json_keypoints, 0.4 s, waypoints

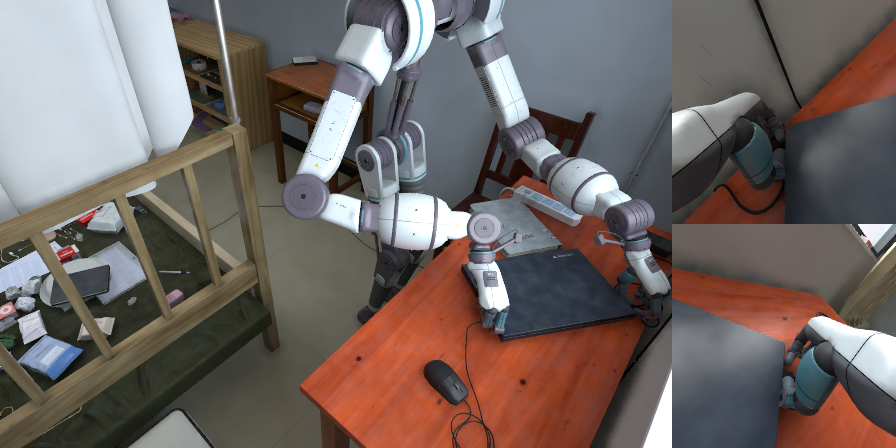R 537 -364 419, 6 2 -100, 68 -73 3, 10, tips 17 37 133, 26 78 136, 9 55 81. L 793 -53 410, 4 -6 -100, -95 32 -6, 2, tips 19 -43 132, 29 -75 135, 9 -55 82. Base. Camera 728 -1124 1323, -53 55 -64, 72 69 -1
{"right": {"points": [529.4, -366.3, 538.9, 526.5, -353.0, 418.7, 546.9, -374.7, 419.5], "thumb": [17.3, 36.8, 133.4], "index": [26.0, 78.5, 136.0], "middle": [8.6, 55.4, 81.0]}, "left": {"points": [787.9, -45.5, 529.8, 782.7, -49.3, 409.5, 803.2, -56.3, 410.8], "thumb": [19.1, -42.8, 132.3], "index": [29.2, -74.7, 135.5], "middle": [8.7, -55.1, 82.3]}, "base": [0.0, 0.0, 0.000]}

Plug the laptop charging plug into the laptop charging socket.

{"right": {"points": [529.3, -365.5, 538.5, 522.5, -348.3, 418.2, 550.4, -378.1, 419.3], "thumb": [28.3, 27.3, 133.0], "index": [25.8, 82.7, 135.6], "middle": [8.6, 54.4, 91.3]}, "left": {"points": [787.2, -46.1, 529.9, 772.6, -46.6, 408.9, 812.3, -60.1, 411.5], "thumb": [27.1, -26.0, 132.8], "index": [26.2, -82.8, 135.0], "middle": [8.7, -54.7, 91.7]}, "base": [0.0, 0.1, 0.000]}
